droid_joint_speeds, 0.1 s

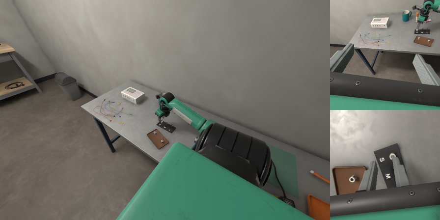R joints -3 44 14 99 -137 86 6, 501 -583 75, 28 -5 -96, -17 -99 0, 29. L joints 57 42 -32 123 -92 63 -26, 538 79 504, 33 -87 -37, -91 -19 -37, 110. Torso joints 729. Camera 103 -70 728, 43 -61 -66, -82 -58 0

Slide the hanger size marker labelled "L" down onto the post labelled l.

[-0.30, -0.21, -0.05, 0.60, -0.15, -0.15, -0.01, 0.74, -0.02, 0.00, 0.00, 0.00, -0.01, -0.01, -0.01, 0.00, 0.007]
